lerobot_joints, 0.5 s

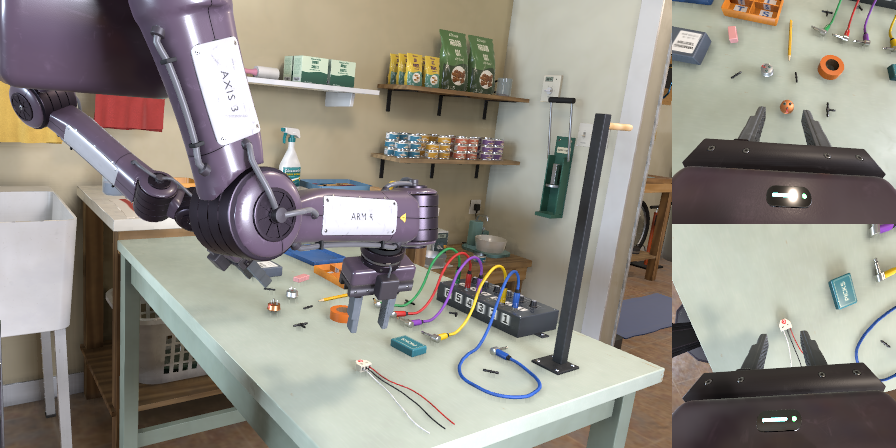R joints 14 4 -16 76 -63 -66 -3, 479 -47 94, 10 26 -96, 99 -16 6, 46. L joints -14 49 -45 105 28 -40 50, 412 267 84, 69 12 -72, 16 -99 0, 52. Torso joints 916. Base. Camera -64 -783 448, 52 83 -20, 85 -51 8
{"right_j1.pos": 14.4, "right_j2.pos": 4.4, "right_j3.pos": -16.0, "right_j4.pos": 76.0, "right_j5.pos": -63.4, "right_j6.pos": -66.0, "right_j7.pos": -3.0, "right_grip.pos": 42, "left_j1.pos": -14.0, "left_j2.pos": 48.6, "left_j3.pos": -44.7, "left_j4.pos": 105.4, "left_j5.pos": 28.2, "left_j6.pos": -39.8, "left_j7.pos": 50.2, "left_grip.pos": 47, "t1.pos": 916.2, "forward.pos": 0.0, "left.pos": 0.0, "turn_left.pos": 0.0}

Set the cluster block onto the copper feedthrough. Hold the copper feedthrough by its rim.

{"right_j1.pos": 24.2, "right_j2.pos": 5.0, "right_j3.pos": -17.0, "right_j4.pos": 55.7, "right_j5.pos": -66.1, "right_j6.pos": -55.9, "right_j7.pos": -20.1, "right_grip.pos": 42, "left_j1.pos": -11.1, "left_j2.pos": 42.6, "left_j3.pos": -47.1, "left_j4.pos": 96.5, "left_j5.pos": 31.7, "left_j6.pos": -33.9, "left_j7.pos": 47.7, "left_grip.pos": 47, "t1.pos": 916.3, "forward.pos": 0.0, "left.pos": 0.0, "turn_left.pos": 0.0}
